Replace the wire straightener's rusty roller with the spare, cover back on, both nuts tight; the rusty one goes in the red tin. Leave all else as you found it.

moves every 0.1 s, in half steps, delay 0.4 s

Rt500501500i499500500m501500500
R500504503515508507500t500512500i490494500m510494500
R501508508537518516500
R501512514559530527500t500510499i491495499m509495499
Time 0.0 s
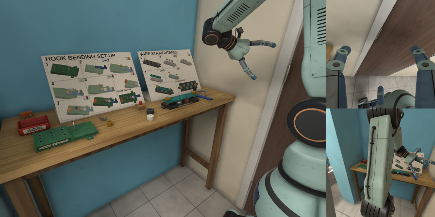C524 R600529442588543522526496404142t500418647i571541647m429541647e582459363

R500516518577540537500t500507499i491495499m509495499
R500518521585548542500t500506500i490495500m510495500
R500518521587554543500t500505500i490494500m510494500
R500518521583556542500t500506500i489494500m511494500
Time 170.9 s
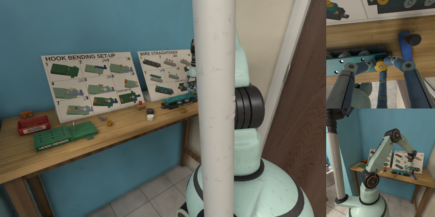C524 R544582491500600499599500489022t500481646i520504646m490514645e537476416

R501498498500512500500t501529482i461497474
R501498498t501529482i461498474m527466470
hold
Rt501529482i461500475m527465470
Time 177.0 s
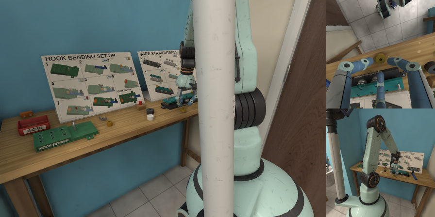C524 R526584448500600504402499519039t500472647i523514646m476514646e531460383

R500518500
R500514500
R500508500
hold
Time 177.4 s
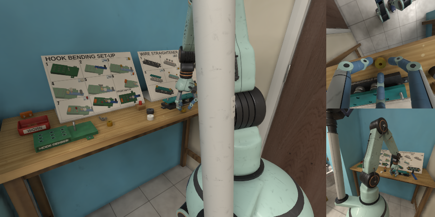C524 R526589448500600500402500519041t500471647i524514646m475514647e530462389

R500500500
hold
hold
Rt500505500i496498500m504498500
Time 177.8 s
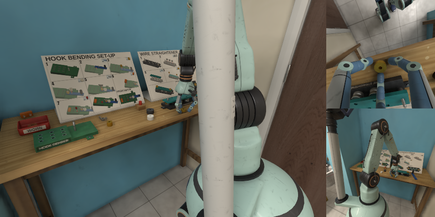C524 R526592448500600500402500519041t500471647i524514646m475514647e530463391

hold
Rt500505500i496498500m504497500
Rt500505500i496497500m504497500
Rt500505500i496497500m504497500
Rt500505500i496497500m505498500
Rt500500499i496498500m501500500
Rt500504498i495498498m505497498
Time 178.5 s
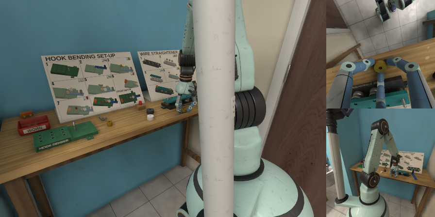C524 R526592448500600500402500519031t500477647i521512647m479512647e530463391

Rt500510495i488493493m513492493
Rt500513495i486492492m516491492
R500496500
R500486500
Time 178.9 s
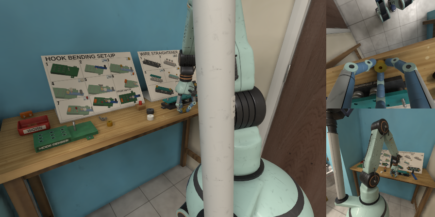C524 R526592448500600500402500519026t500479647i518510647m481511647e530463391

R500468500
R500446500m514491492
R500434500498498499500
R498432499i487491493m515490492
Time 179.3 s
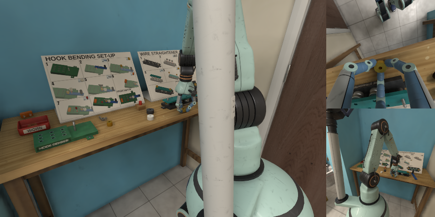C524 R526591448500600500402500519023t500481646i516510646m482510646e530463390

R492436506500478500500t500514494i485490492m516489491
R479448516500444500500t500516493i483489490m518488490
R468466525498416499500t500516492i482488489m519488489
R462486528498404499500
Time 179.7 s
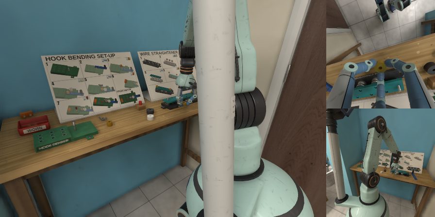C524 R526579448500600500402500518023t500480646i516510646m482510646e531459381

R461500530498400499500
R460502529500394497500
R460502529501396498500
R461502530500398500500
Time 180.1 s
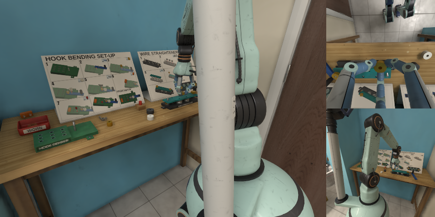C524 R520569451500600500404500472022t500481646i516509646m483510646e531459380

R464504527500404500500
R470504522500422500500
R480502514500446500500
R492500506502474501500
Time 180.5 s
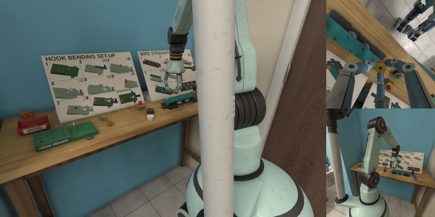C524 R512570458501600500452500412022t500481646i516510646m483510646e528462387

R499498502502492501500
R500498500t500511495i489491493m512490493
hold
hold
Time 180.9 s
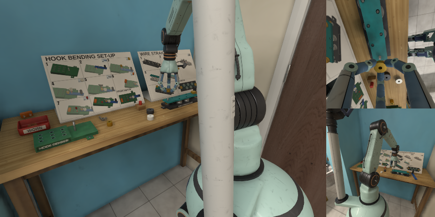C524 R506571462501600499502499400022t500481646i516510646m483510646e527463390

Rt500512495i489491494m513491493
hold
hold
R500508500502500501500
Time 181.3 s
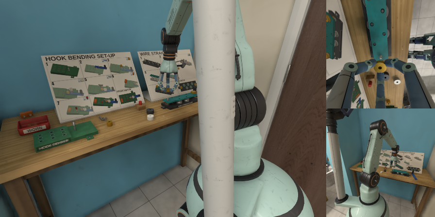C524 R506570462500600500504500400023t500480646i516509646m482509646e527463390

R501518498
R503526497503500503500
R501530498505500504500
R501526498
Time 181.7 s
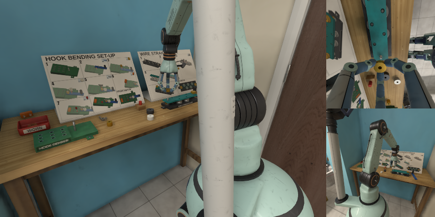C524 R506571462500600500503500400023t500480647i516509646m482510646e527463390

R501520498
R500516500
R500516500
R498514499
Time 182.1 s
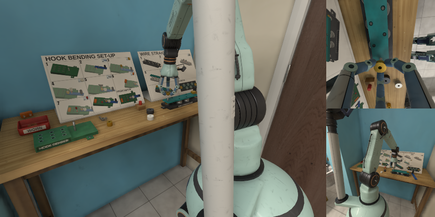C524 R506576462498600502503502400023t500480647i516509646m482510646e526464392

R498510499
hold
Rt500514494i488491493m513490493
Rt500513494i489492494m511490494
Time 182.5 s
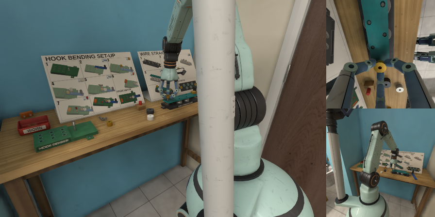C524 R506580462498600503503503400023t500480647i516509646m482510646e526465393

R500502500
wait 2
R500500500500518500500t500516493i486490492m515489492
R498500499500544500500t500517492i484489491m517488491
R497502500499574502500t500515493i486490492m514489492
R497500500500600503500t500513494i489492494m511490494
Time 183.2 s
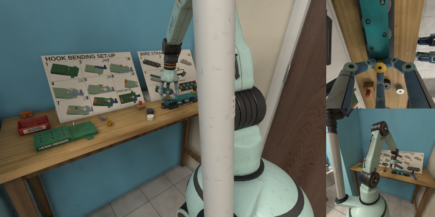C524 R506581461498600503503503400023t500480647i517509646m482509646e526465394

R497500500500612503500t500514493i488491493m511489493
R497502500500618503500t500516493i486490492m514488492
R497502503499618502500t500518492i484490491m516487491
R497500503499618502500t500518491i483489490m516487490
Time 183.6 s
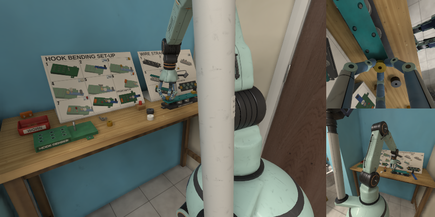C524 R506581461499600503453502412023t500480647i517508646m483509646e525465394

R499500502500618503500
R499502502502616501500
R500502503499614502500
R500500503500616503500
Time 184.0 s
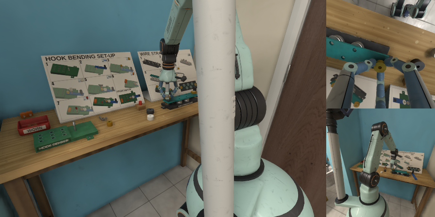C524 R506581462502600502402502480023t500480647i517508646m483509646e525466394

R500500503500618503500
R502500501500614503500
R502500501500614503500
R502502501500614503500
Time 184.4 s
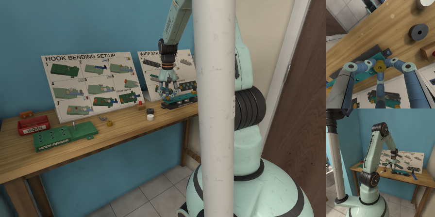C524 R506581462503600500416503555022t500480646i517508646m483509646e524466395

R502502501500616503500
R503500500499616502500m516486490
R503500500499618502500
R503502500502616501500
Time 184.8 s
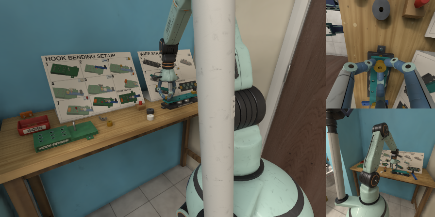C524 R506581462502600498488502599022t500480646i517508646m483509646e524467396

R501500498502614501500
R501500498500616503500
R501500498500614503500
R501500498500614503500
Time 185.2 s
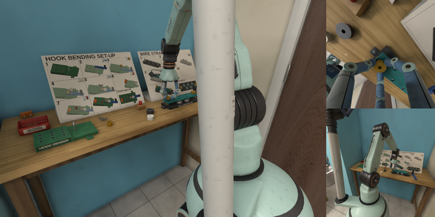C524 R506581462500600496569503572022t500480646i517508646m483509646e525467397

R500500497499616502500
R500500497500616500500
R500500497502618501500
R498500499502606501500m515485490
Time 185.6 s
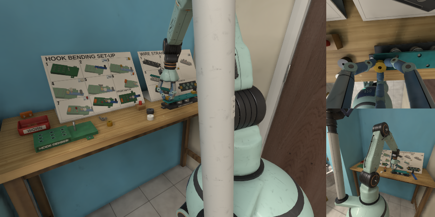C524 R506581462497600498598503482023t500480646i517508646m483509646e526466396

R498500499499568502500
hold
hold
R500500500501500498500t500513494i490493495m509489494
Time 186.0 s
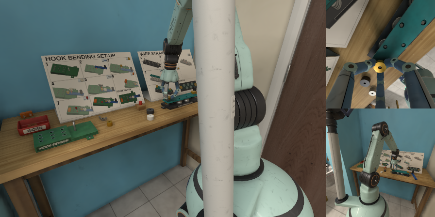C524 R506581462497600501559503419023t500480646i517508646m483509646e526465395

hold
Rt500514494
Rt500511495i492494496m508492495
R499500502497500497500t500504499i497498499m503497499
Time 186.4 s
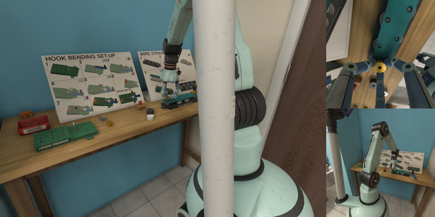C524 R506581461497600501542502409023t500480646i516508646m482509646e526465394

R497500503497496495500t500499500i501500500m499500500
R496500502500480494500t500497500i503501500m497501500
R497502500500458497500t500495500i504502500m496502500
R499500502500426500500
R502500501500398500500t500498500i502500499
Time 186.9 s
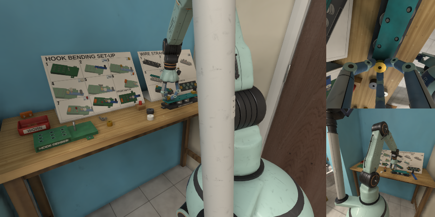C524 R506581462499600500542501409025t500479647i517509646m482509646e525466395

R500500500501386498500i501501500m499501500
R500500500500386497500i501501500m500501500
R500500500500384497500m500501500
R500500500501384498500i501501501m500501500
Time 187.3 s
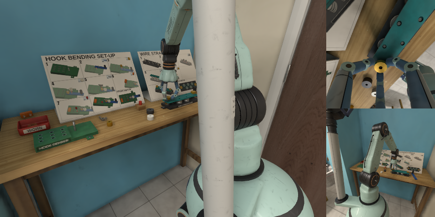C524 R506581462500600500569500428033t500474647i521511646m478511646e525466395

R500498500500386500500
R500498500498384499500i501501500
R500500500500384497500
R500500500500384497500
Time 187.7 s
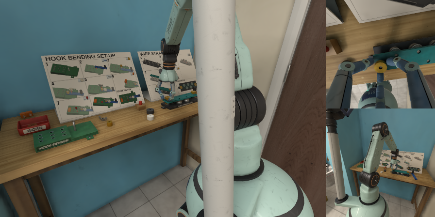C524 R506581462500600500599500517035t500474647i522512646m478512647e525466395

R500500500500382497500
R500500500498384499500
R500500500498384499500
R500500500501384498500
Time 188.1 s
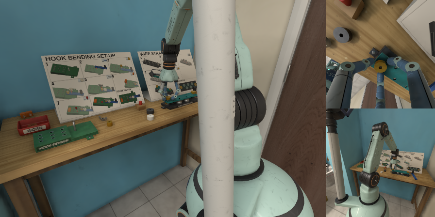C524 R506581462500600500550500586036t500474647i523513646m478513647e525466395

R500500500501386498500
R500500500500384497500
R500500500500384497500
R500500500498386499500
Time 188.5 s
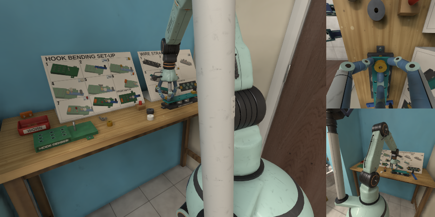C524 R506581462500600500475500597036t500474647i523513646m478513647e525466395

R500498500498386499500
R500500500500386497500
R500500500501384498500
R500500500501386498500
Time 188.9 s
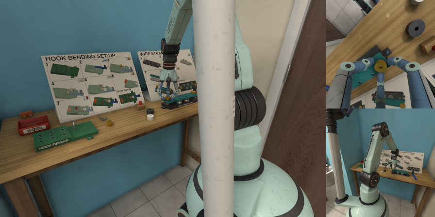C524 R506581462500600500410500543036t500474647i523513646m478513647e525466395

R500498500500386497500
R498500499500386497500
R500500500500384497500
R500500500501392498500
